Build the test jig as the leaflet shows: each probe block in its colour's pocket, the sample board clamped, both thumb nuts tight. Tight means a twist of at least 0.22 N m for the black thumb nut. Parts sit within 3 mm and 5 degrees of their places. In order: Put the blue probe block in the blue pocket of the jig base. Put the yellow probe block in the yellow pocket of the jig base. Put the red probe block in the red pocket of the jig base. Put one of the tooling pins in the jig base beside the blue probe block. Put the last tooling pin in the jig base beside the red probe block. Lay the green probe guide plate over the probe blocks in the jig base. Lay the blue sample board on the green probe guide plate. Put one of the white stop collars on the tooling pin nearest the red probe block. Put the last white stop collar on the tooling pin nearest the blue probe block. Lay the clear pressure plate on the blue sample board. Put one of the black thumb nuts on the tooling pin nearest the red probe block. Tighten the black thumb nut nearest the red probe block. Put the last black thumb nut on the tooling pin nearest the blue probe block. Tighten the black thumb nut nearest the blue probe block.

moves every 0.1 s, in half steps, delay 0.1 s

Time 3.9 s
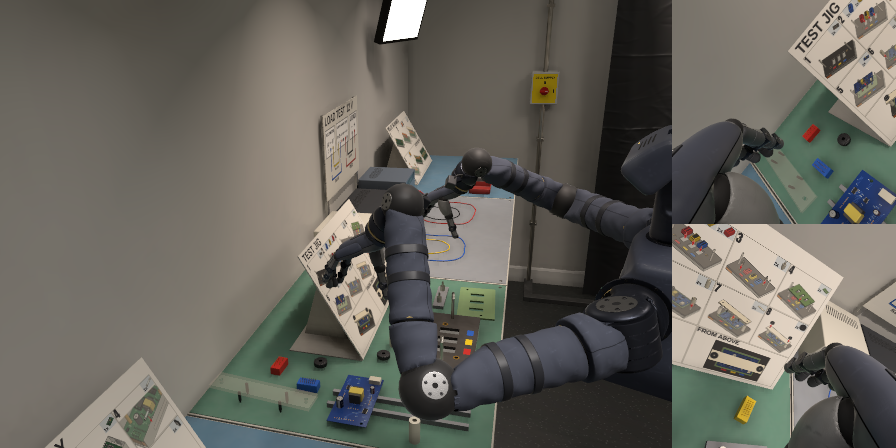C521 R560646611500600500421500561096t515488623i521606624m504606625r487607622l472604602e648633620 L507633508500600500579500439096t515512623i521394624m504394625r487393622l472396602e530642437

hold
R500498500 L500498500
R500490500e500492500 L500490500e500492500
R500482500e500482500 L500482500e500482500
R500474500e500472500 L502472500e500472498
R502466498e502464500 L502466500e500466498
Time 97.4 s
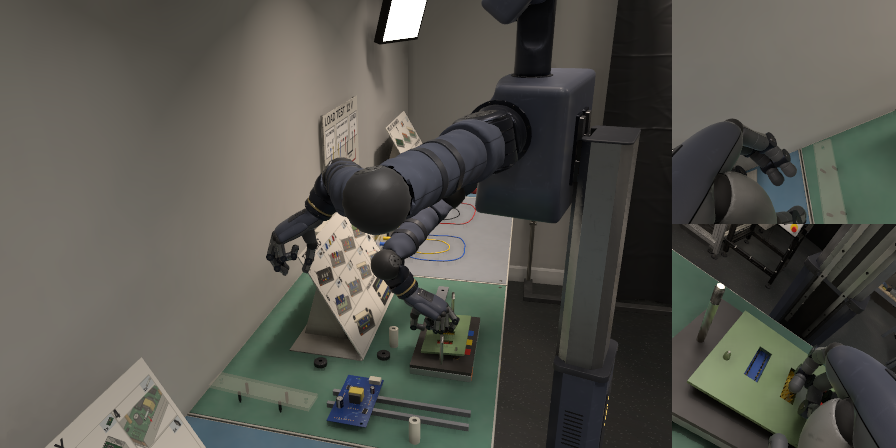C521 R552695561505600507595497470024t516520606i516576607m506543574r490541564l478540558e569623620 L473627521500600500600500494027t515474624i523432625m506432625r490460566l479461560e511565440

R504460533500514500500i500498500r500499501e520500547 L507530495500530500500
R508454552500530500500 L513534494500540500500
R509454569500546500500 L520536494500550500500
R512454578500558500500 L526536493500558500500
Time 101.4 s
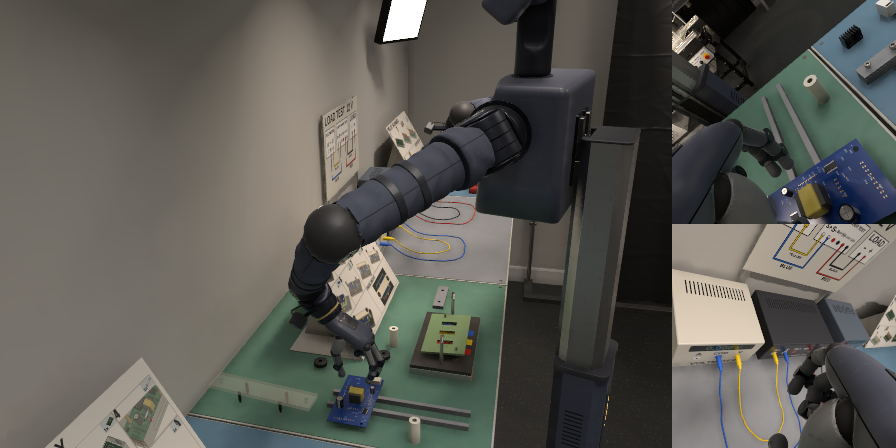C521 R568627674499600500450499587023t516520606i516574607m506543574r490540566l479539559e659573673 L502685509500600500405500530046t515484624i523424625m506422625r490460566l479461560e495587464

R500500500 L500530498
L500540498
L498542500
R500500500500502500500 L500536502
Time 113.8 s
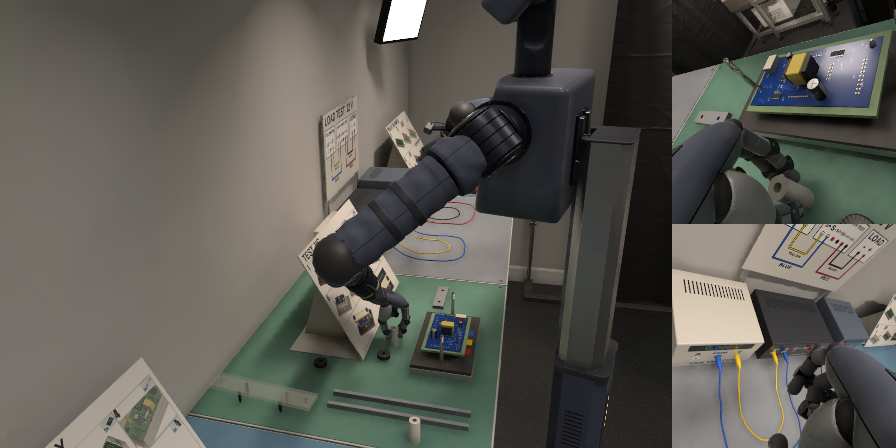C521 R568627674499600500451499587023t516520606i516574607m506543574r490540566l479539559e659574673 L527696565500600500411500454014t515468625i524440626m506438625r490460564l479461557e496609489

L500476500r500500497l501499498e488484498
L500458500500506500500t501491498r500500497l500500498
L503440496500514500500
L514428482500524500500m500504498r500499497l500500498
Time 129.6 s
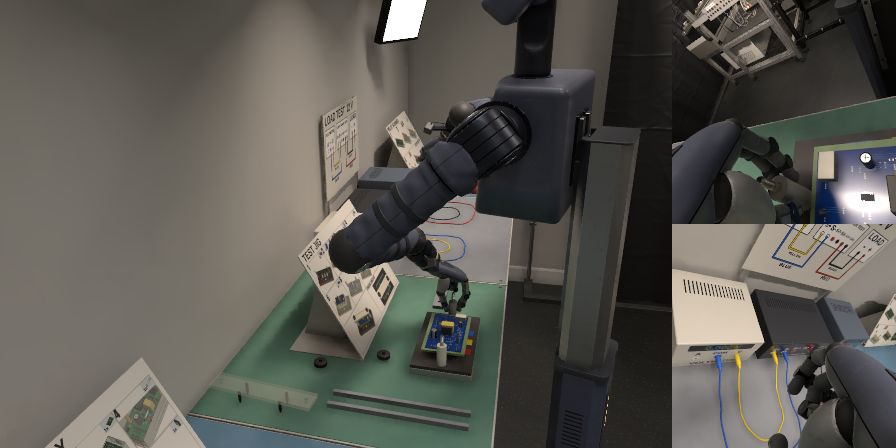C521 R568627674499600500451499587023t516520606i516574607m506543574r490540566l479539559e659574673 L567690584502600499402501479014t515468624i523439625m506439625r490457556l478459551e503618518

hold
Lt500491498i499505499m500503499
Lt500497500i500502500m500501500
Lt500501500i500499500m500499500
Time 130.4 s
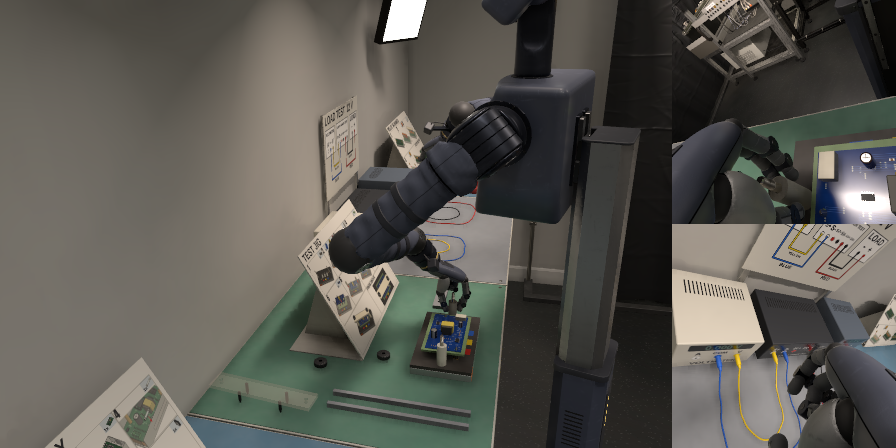C521 R568627674499600500451499587023t516520606i516574607m506543574r490540566l479539559e659574673 L567690584502600499402501479019t514470625i524437625m506436625r490457556l478459551e503618518

Li500493500m500493500r500501504l500501503
Lt501505499r500502507l501502506
Lr500501504l500501504
Lr499499503l500500503
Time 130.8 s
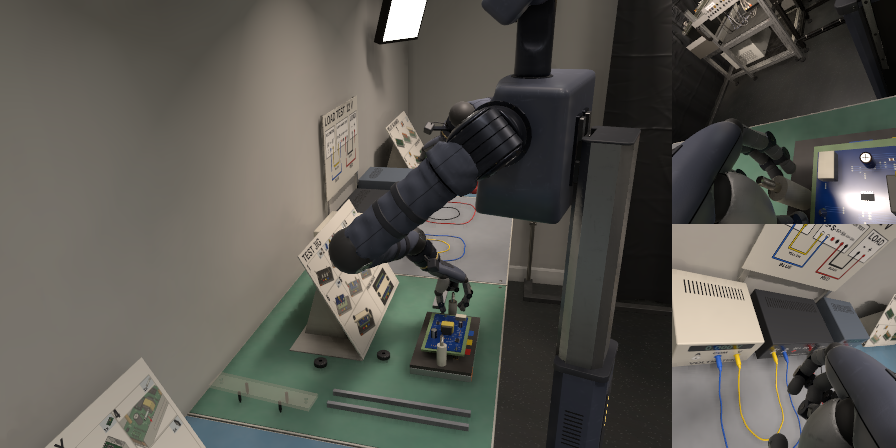C521 R568627674499600500451499587023t516520606i516574607m506543574r490540566l479539559e659574673 L567690584502600499402501479036t514479625i524428625m506428625r490459561l478460555e503618518

Lr500500502l500500502
Lr500500502
hold
Lr500501501l500500501
hold
Lr500501501
L500496500t500505500i500495500m500495500l501501501
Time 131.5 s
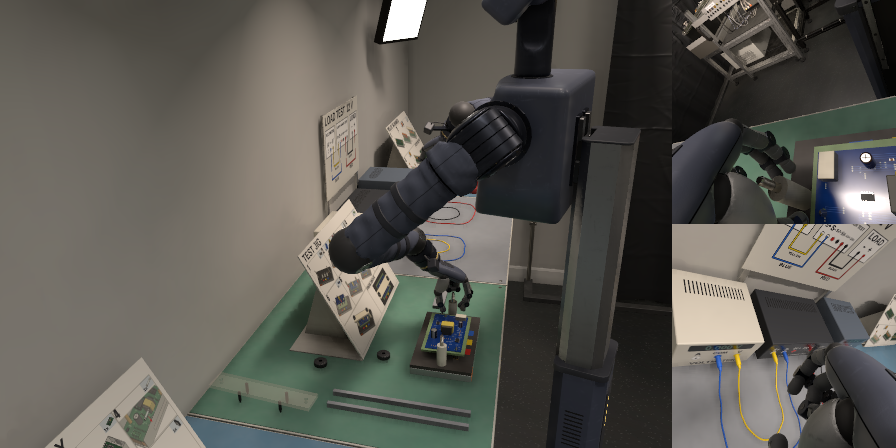C521 R568627674499600500451499587023t516520606i516574607m506543574r490540566l479539559e659574673 L567690584502600499402501479036t515479624i524428625m506428625r490459565l478460559e503618518

L500478500t500513500i500486500m500487500e489486504
L498456498500498500500t500513500i500487500m500487500
L494436497500492500500
L487428491500484500500
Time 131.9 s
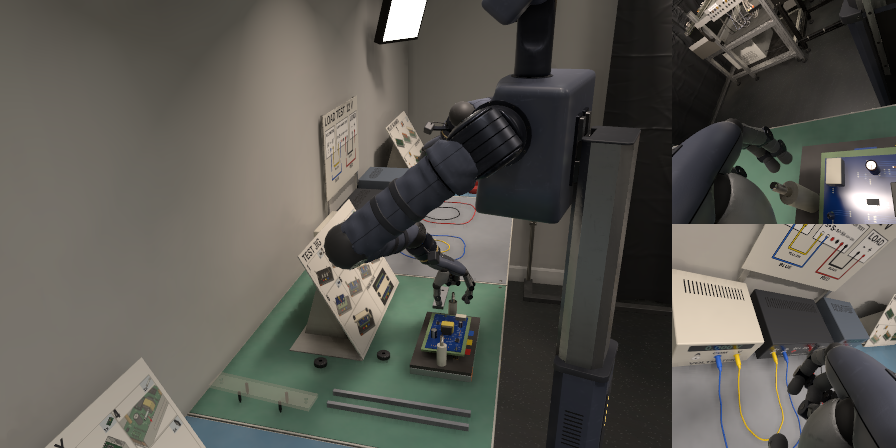C521 R568627674499600500451499587023t516520606i516574607m506543574r490540566l479539559e659574673 L567683583502600499403501478061t515491624i524415626m506415625r490460566l479461560e501615519

L458440474500476500500
L429462454498470500500
L414480447500466500500
L414488447500464500500
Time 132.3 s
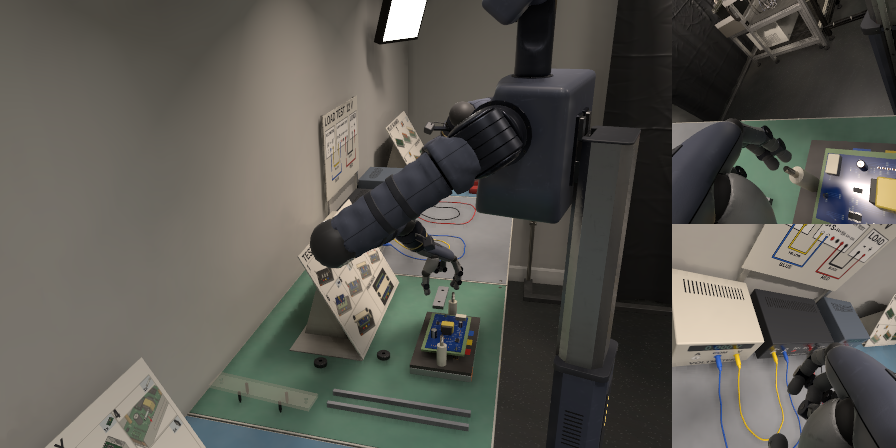C521 R568627674499600500451500587023t516520606i516574607m506543574r490540566l479539559e659574673 L556672577502600499409501459064t515493624i524414626m506414625r490460566l479461560e494609506

L418492448500462500500
L422494452500462502500
L424496453500462502500
L422496452500464502500e510458418
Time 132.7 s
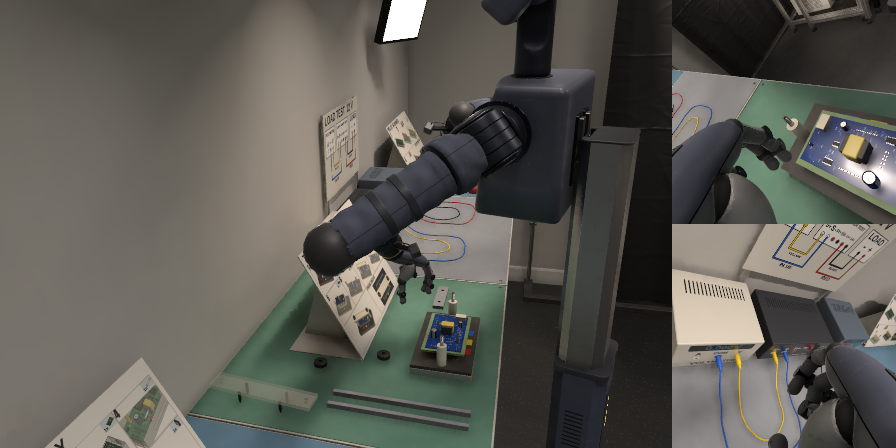C521 R568627674499600500451499587023t516520606i516574607m506543574r490540566l479539559e659574673 L539670567501600500424501435064t515493624i524414626m506414625r490460566l479461560e493602484

L420498450500464500500e512454425
L416500449500464500500
L412500447500464502500
L411500444500466502500
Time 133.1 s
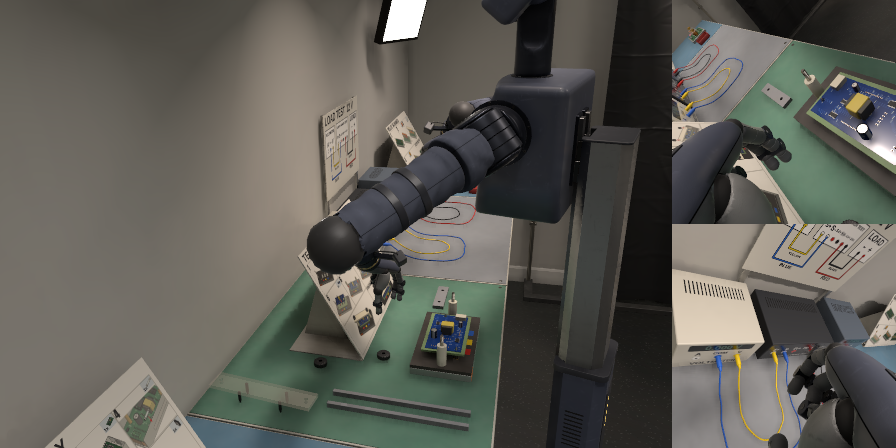C521 R568627674499600500451499587023t516520606i516574607m506543574r490540566l479539559e659574673 L521670556501600500444501417064t515493624i524414626m506414625r490460566l479461560e496592467

L411500444500472500500
L409500444500478500500
L409500446498486500500
L409502446
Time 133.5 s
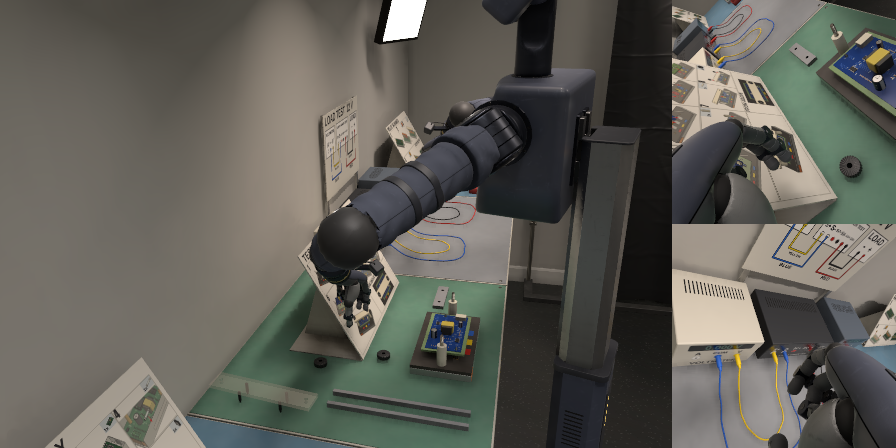C521 R568627674499600500451499587023t516520606i516574607m506543574r490540566l479539559e659574673 L501669544500600501461501408064t515493624i524414626m506414625r490460566l479461560e500585455

L409502444
L407502443
L409504444
L409504444
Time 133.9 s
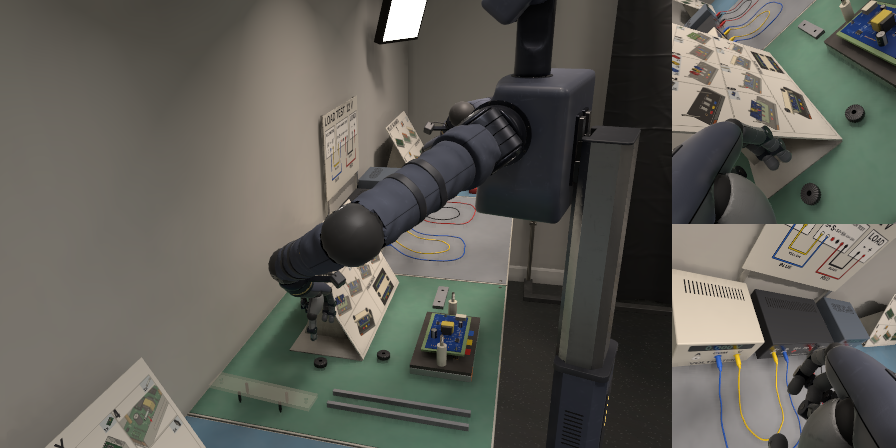C521 R568627674499600500451499587023t516520606i516574607m506543574r490540566l479539559e659574673 L479670531501600500462500407064t515493624i524414626m506414625r490460566l479461560e502583452

L409506446e489504514
L409508446500500502500e486506520
L411512446
L416518449
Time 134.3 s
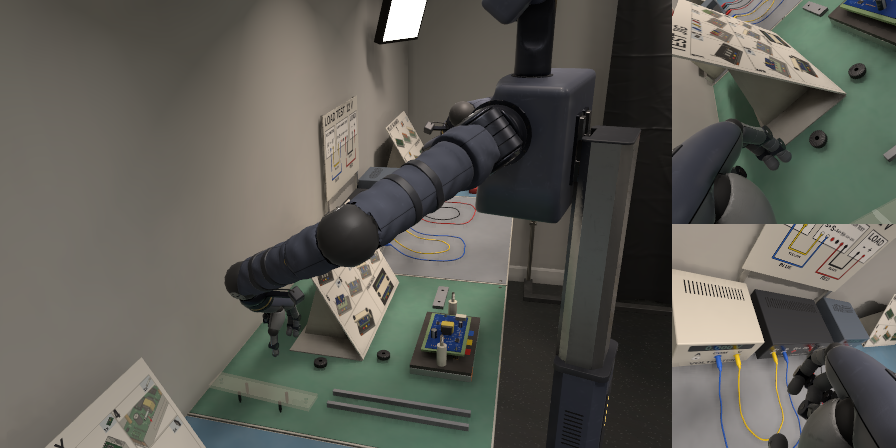C521 R568627674499600500451499587023t516520606i516574607m506543574r490540566l479539559e659574673 L462671520500600500462501408064t515493624i524414626m506414625r490460566l479461560e501584454

L442536464
L471554482
L491556492
L498544498
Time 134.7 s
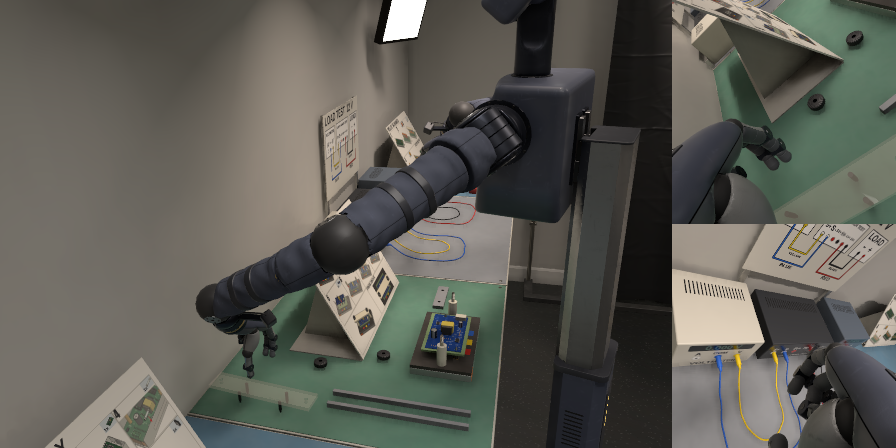C521 R568627673499600500451499587023t516520606i516574607m506543574r490540566l479539559e659574673 L451680514501600501462501408064t515493624i524414626m506414625r490460566l479461560e498590462

L500524500
hold
hold
hold
L500514500
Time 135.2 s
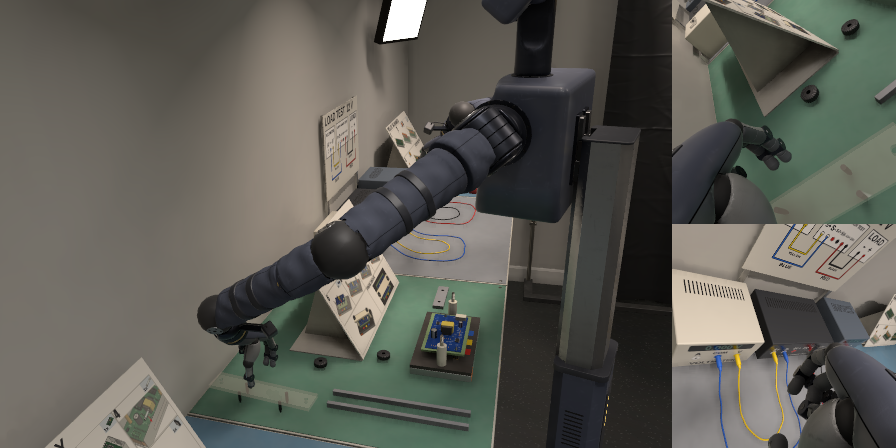C521 R568627674499600500451499587023t516520606i516574607m506543574r490540566l479539559e659574673 L451684514500600500462500408064t515493624i524414626m506414625r490460566l479461560e497594465

L500530500
L500542500
L500542500
L500536500
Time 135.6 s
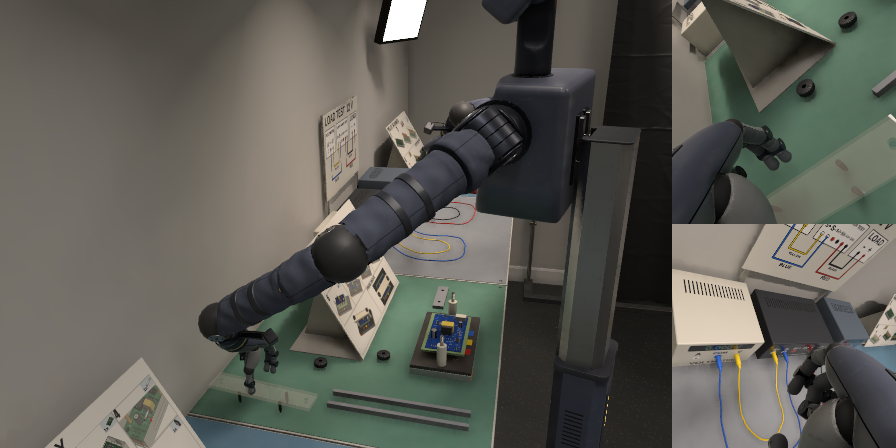C521 R568627674499600500451499587023t516520606i516574607m506543574r490540566l479539559e659574673 L451690514500600500462500407064t515493624i524414626m506414625r490460566l479461560e497598468

L500526500e496512520
L502514500
hold
hold
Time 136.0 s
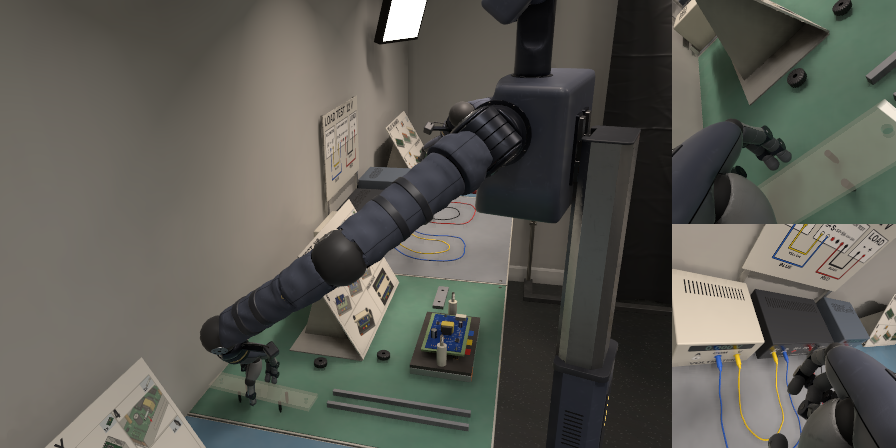C521 R568627674499600500451499587023t516520606i516574607m506543574r490540566l479539559e659574673 L451696514500600500462500407064t515493624i524414626m506414625r490460566l479461560e497601472

hold
Lt500494500i500504500m500504500
Lt500493500i500505500m500505500
Lm500505500
Lt500495500i500505500m500505500
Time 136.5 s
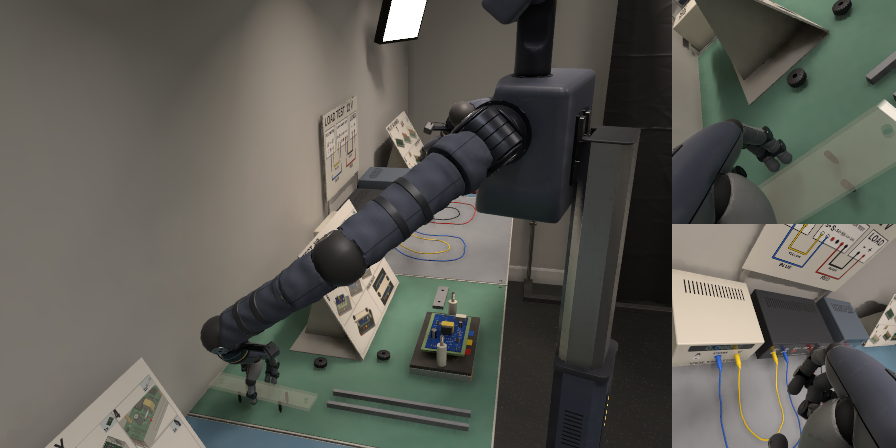C521 R568627674499600500451499587023t516520606i516574607m506543574r490540566l479539559e659574673 L451696514500600500462500407055t515488624i524418626m506418625r490460566l479461560e497601472

Lt500496500i500505500m500505500
Lt500501500i500505500m500505500
Li500502500m500505500
Lt500493500i500503500m500502500r500500499l500500499
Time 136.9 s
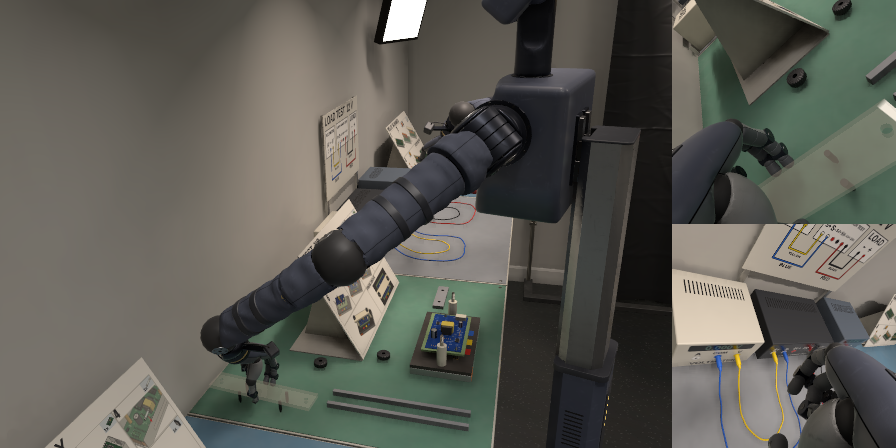C521 R568627674499600500451499587023t516520606i516574607m506543574r490540566l479539559e659574673 L451696514500600500462500407049t515486624i524423626m506423625r490460566l479461560e497601472

Lt501482498i499507499m500504499r500500497l500500497
Lt502475496i499510498m500507498
Lt502478496m500509497r500500497l501500497
Lt502478496i499513498m499511497r500500497l501499497
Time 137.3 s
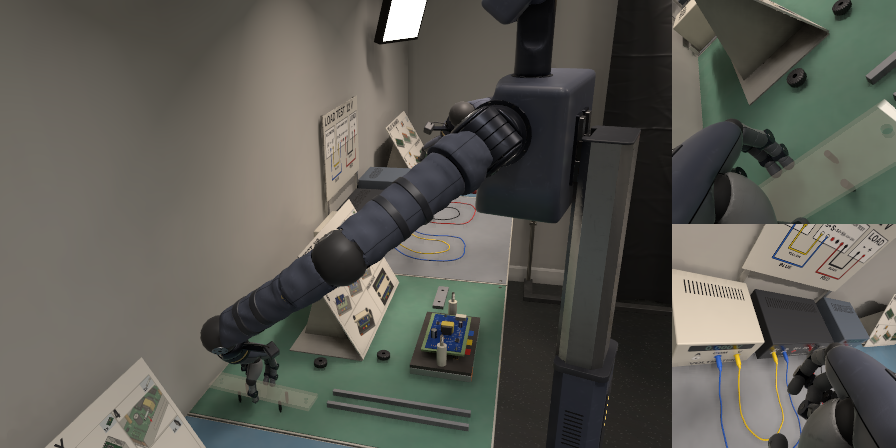C521 R568627674499600500451499587023t516520606i516574607m506543574r490540566l479539559e659574673 L451696514500600500462500407045t515483624i524423625m507423625r490460563l479461557e497601472

Lr500500497
Lr500500497l500500498
Li499512498r500500497l500500498
L500498498
